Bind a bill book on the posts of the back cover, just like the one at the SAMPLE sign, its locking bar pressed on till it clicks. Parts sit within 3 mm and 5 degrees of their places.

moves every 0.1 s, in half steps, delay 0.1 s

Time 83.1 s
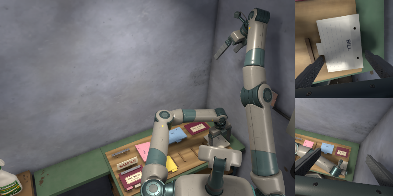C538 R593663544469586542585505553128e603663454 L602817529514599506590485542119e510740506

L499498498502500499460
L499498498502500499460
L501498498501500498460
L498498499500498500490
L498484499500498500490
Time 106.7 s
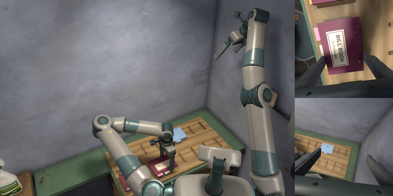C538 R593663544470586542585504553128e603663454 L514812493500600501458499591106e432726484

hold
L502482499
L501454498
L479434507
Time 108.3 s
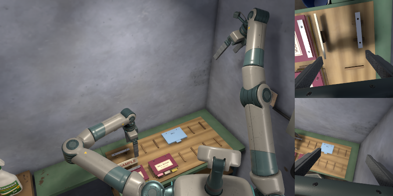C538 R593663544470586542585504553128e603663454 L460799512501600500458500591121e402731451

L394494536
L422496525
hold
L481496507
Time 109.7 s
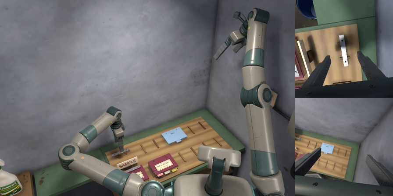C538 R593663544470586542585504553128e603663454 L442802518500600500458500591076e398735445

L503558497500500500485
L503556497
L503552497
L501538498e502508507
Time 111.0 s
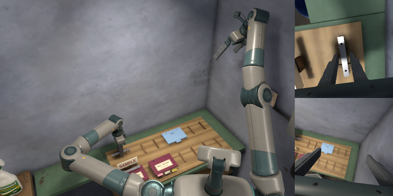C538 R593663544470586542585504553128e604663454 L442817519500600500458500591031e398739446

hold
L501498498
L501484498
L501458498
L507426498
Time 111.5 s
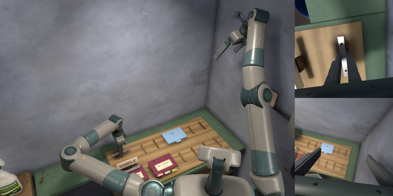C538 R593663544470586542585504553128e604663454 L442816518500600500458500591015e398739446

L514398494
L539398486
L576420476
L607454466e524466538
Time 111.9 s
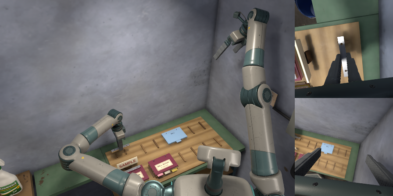C538 R593663544470586542585504553128e604663454 L444803518500600501458500591015e398736446

L626476459
L631490457
L634494455
L634496455e548470566
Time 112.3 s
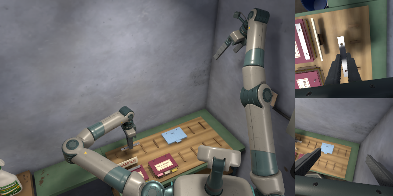C538 R593663544470586542585504553128e603663454 L465798512499600500458499591015e404730455

L636496456e558466573
L636496456e562466574
L636498456e571468579
L624506459e572476575
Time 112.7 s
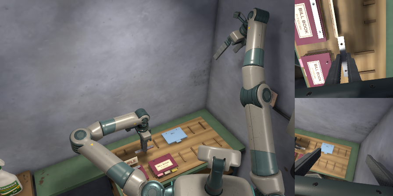C538 R593663544470586542585504553128e603663454 L484797506499600500458499591015e411725463

L606522466e564484566
L576536474e550500552
L544546484e529516536
L519540491
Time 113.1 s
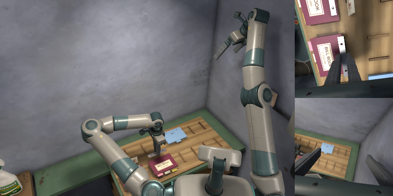C538 R593663544469586542585505553128e603663454 L502800500499600500458500591015e422722474

hold
hold
hold
L502500499
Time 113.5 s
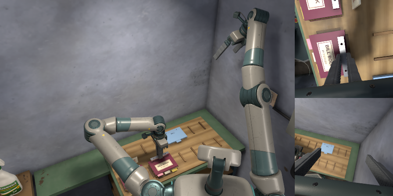C538 R593663544470586542585504553128e602662454 L504805499500600500458500591015e423724477

hold
hold
L501500498
L501502498499498502500
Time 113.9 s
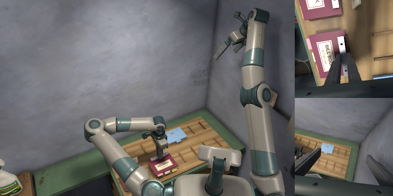C538 R593663544470586542585504553128e602662454 L504806499500600500458500591015e423724477

L501504498
L501508498
L501514498502500501500
L502520499
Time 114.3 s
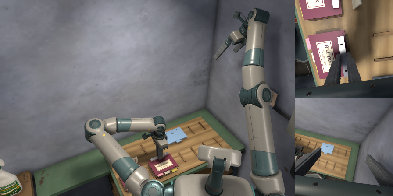C538 R593663544470586542585504553128e602662454 L504807499499600500457500590015e424725477

L502526499
L502528499
L501524498
L501526498
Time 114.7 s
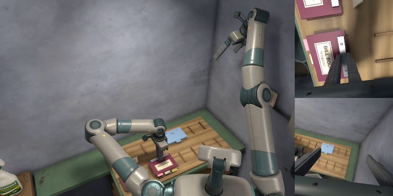C538 R593662544470586542585504553128e602662454 L504810499500600501457499590015e424727478

L501526498
L501524498
L501512498
L501502498
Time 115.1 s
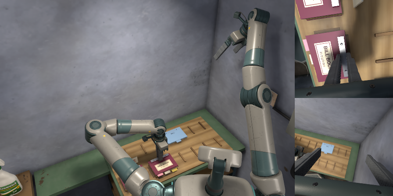C538 R593663543470586542585504553128e602662454 L504810499500600501457499590015e424727478

L501496498
L501494498
L501492498
hold
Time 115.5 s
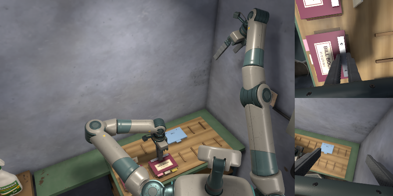C538 R593663544470586542585504553128e603663454 L504810499500600500457499590015e423727478

hold
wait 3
L502498499
L502502499
hold
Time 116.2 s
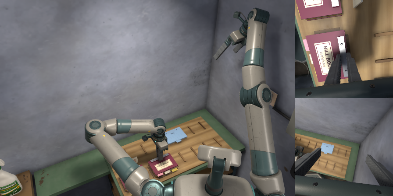C538 R593663544470586542585504553128e602662454 L504810499500600501457499590015e423727478

hold
hold
L501500498500500500527
hold
hold
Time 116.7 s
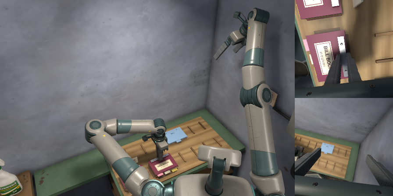C538 R593663544470586542585504553128e602662454 L504810499500600501457499590015e424727478

hold
L501486496
L503466497e505480497
L502438499e501464490
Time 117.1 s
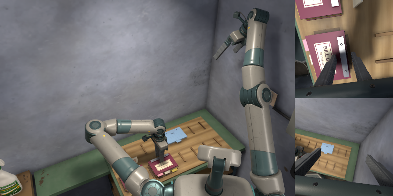C538 R593663544470586542585504553128e602662454 L504810499500600500457499590042e423727478

L502414499
L502400499
L501398496
L501406496
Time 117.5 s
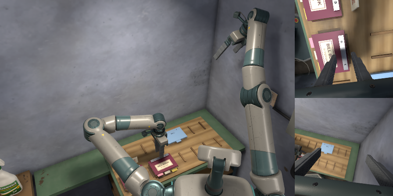C538 R593663544470586542585504553128e603663454 L504798499500600501457499590042e423721475

L501418496
L502438499e507468491
L502462499
hold
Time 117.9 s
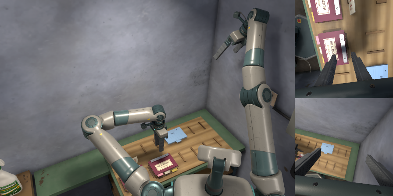C538 R593663544470586542585504553128e603663454 L504785499500600501457499590042e423715473

hold
hold
hold
hold
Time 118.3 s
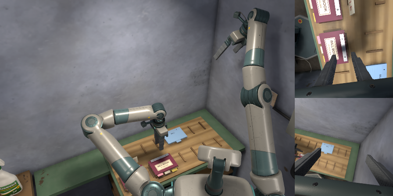C538 R593663544470586542585504553128e603663454 L504783499500600501457499590042e423713472

hold
hold
hold
hold
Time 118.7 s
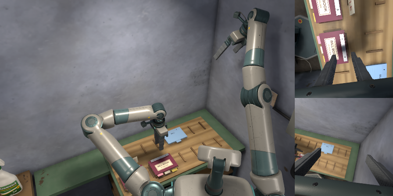C538 R593663544470586542585504553128e603663454 L504783499500600501457499590042e424713472

hold
hold
hold
hold
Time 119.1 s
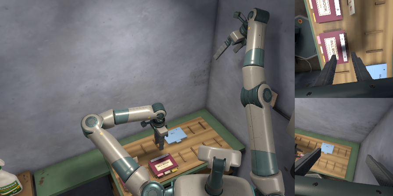C538 R593663544470586542585504553128e603663454 L504783499500600501457499590042e424713472

done
